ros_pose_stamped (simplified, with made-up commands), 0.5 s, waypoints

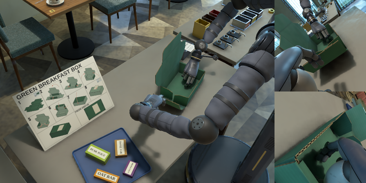R 411 -47 17, 22 11 -97, -33 94 3, 35, tips 13 24 123, 23 71 123, 6 77 125, -10 41 65, -21 39 59. L 407 302 108, 2 -35 -94, -5 93 -35, 56, tips 15 -13 124, 24 -82 125, 6 -85 125, -10 -40 66, -22 -39 60. Base. Camera 37 1020 1071, 39 -57 -72, -82 -57 0
right_pose: {position: {x: 0.4106, y: -0.0468, z: 0.0167}, orientation: {x: -0.164, y: 0.979, z: 0.034, w: 0.119}}
right_gripper: {position: 0.0355}
right_thumb: {thumb_x: 0.0129, thumb_y: 0.0236, thumb_z: 0.1226}
right_index: {index_x: 0.0226, index_y: 0.0711, index_z: 0.1228}
right_middle: {middle_x: 0.0065, middle_y: 0.0771, middle_z: 0.1250}
right_ring: {ring_x: -0.0098, ring_y: 0.0407, ring_z: 0.0649}
right_little: {little_x: -0.0213, little_y: 0.0388, little_z: 0.0588}
left_pose: {position: {x: 0.4069, y: 0.3019, z: 0.1083}, orientation: {x: -0.024, y: 0.983, z: -0.180, w: 0.005}}
left_gripper: {position: 0.0557}
left_thumb: {thumb_x: 0.0150, thumb_y: -0.0126, thumb_z: 0.1244}
left_index: {index_x: 0.0237, index_y: -0.0817, index_z: 0.1253}
left_middle: {middle_x: 0.0058, middle_y: -0.0850, middle_z: 0.1252}
left_ring: {ring_x: -0.0100, ring_y: -0.0403, ring_z: 0.0661}
left_little: {little_x: -0.0215, little_y: -0.0388, little_z: 0.0599}
base: {forward: 0.0000, left: 0.0000, turn_left: 0.000}

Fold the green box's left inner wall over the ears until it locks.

right_pose: {position: {x: 0.4131, y: -0.0543, z: -0.0016}, orientation: {x: -0.163, y: 0.979, z: 0.020, w: 0.120}}
right_gripper: {position: 0.0446}
right_thumb: {thumb_x: 0.0149, thumb_y: 0.0180, thumb_z: 0.1239}
right_index: {index_x: 0.0237, index_y: 0.0760, index_z: 0.1252}
right_middle: {middle_x: 0.0064, middle_y: 0.0767, middle_z: 0.1250}
right_ring: {ring_x: -0.0099, ring_y: 0.0408, ring_z: 0.0649}
right_little: {little_x: -0.0210, little_y: 0.0388, little_z: 0.0589}
left_pose: {position: {x: 0.4111, y: 0.2781, z: 0.0538}, orientation: {x: -0.021, y: 0.980, z: -0.199, w: 0.003}}
left_gripper: {position: 0.0394}
left_thumb: {thumb_x: 0.0160, thumb_y: -0.0248, thumb_z: 0.1234}
left_index: {index_x: 0.0236, index_y: -0.0740, index_z: 0.1253}
left_middle: {middle_x: 0.0063, middle_y: -0.0753, middle_z: 0.1243}
left_ring: {ring_x: -0.0099, ring_y: -0.0411, ring_z: 0.0637}
left_little: {little_x: -0.0207, little_y: -0.0398, little_z: 0.0572}
